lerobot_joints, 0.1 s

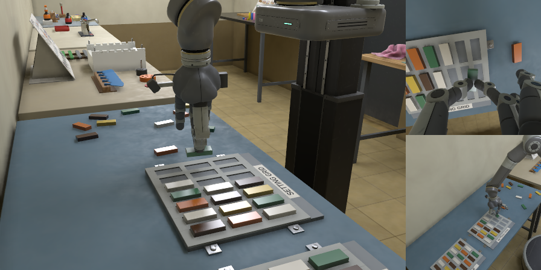R joints -31 48 -3 101 -10 41 126, 526 246 87, -6 -6 -100, -32 -94 8, 1, tips 0 -13 176, 30 100 175, 0 12 178, -30 99 175. Torso joints 916. Base. Camera 900 965 419, -44 -82 -37, -88 47 0
{"j1.pos": -30.5, "j2.pos": 48.1, "j3.pos": -2.5, "j4.pos": 101.3, "j5.pos": -9.8, "j6.pos": 40.8, "j7.pos": 126.4, "grip.pos": 1, "thumb_x.pos": 0.0, "thumb_y.pos": -12.6, "thumb_z.pos": 175.9, "index_x.pos": 30.3, "index_y.pos": 99.8, "index_z.pos": 174.7, "middle_x.pos": 0.0, "middle_y.pos": 11.7, "middle_z.pos": 178.1, "ring_x.pos": -30.3, "ring_y.pos": 99.0, "ring_z.pos": 175.2, "t1.pos": 915.9, "forward.pos": 0.0, "left.pos": 0.0, "turn_left.pos": 0.0}

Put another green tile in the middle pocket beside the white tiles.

{"j1.pos": -32.6, "j2.pos": 51.1, "j3.pos": -0.6, "j4.pos": 97.1, "j5.pos": -13.2, "j6.pos": 42.2, "j7.pos": 124.4, "grip.pos": 0, "thumb_x.pos": 0.0, "thumb_y.pos": -6.3, "thumb_z.pos": 173.0, "index_x.pos": 30.3, "index_y.pos": 99.5, "index_z.pos": 174.9, "middle_x.pos": 0.0, "middle_y.pos": 0.2, "middle_z.pos": 173.5, "ring_x.pos": -30.3, "ring_y.pos": 98.9, "ring_z.pos": 175.2, "t1.pos": 916.6, "forward.pos": 0.1, "left.pos": 0.0, "turn_left.pos": 0.0}
